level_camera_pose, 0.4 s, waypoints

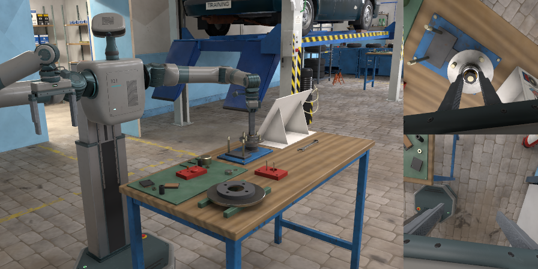R -531 324 1333, 0 100 0, -67 0 -75, 128. L 243 514 1901, 1 100 0, 1 0 100, 38. Base. Camera 621, -1 27 96, 100 3 0
R367581583500600500433500425128 L561629725501600500501500600038 B500500500

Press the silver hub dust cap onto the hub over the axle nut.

L560625725500600500501500600038
